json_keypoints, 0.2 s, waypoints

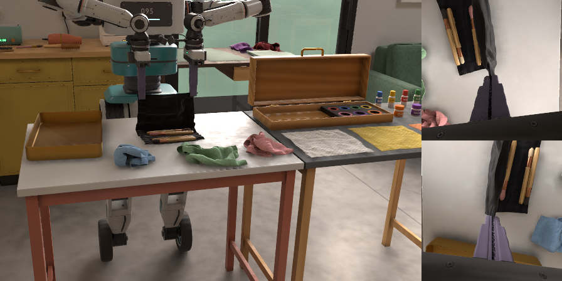R 399 -62 152, 0 1 -100, 100 2 0, 2. L 393 132 153, 0 0 -100, -100 -1 0, 2. Base. Camera 2111 -300 618, -90 27 -35, 27 96 3
{"right": {"points": [399.1, -62.7, 272.4, 388.0, -62.1, 152.4, 409.8, -61.8, 152.4]}, "left": {"points": [393.2, 131.7, 273.4, 381.8, 132.0, 153.5, 403.7, 132.2, 153.4]}, "base": [0.0, 0.0, 0.000]}

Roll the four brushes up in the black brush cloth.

{"right": {"points": [376.6, -64.7, 268.4, 365.8, -64.1, 148.4, 387.7, -63.7, 148.4]}, "left": {"points": [371.3, 130.6, 269.4, 360.6, 130.9, 149.5, 381.6, 131.1, 149.4]}}
